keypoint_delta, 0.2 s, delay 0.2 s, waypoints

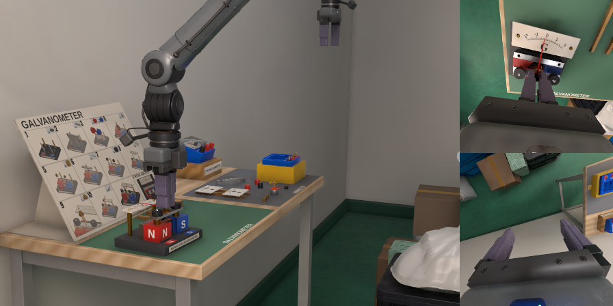R 361 26 2382, 0 100 0, -50 0 -87, 94. L -136 355 1355, 0 100 0, 45 -1 89, 11. Base. Camera 452, 0 18 98, 100 -1 0

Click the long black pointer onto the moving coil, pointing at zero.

R500499501500500499500501499 L502494500495500490505500510 B500500500
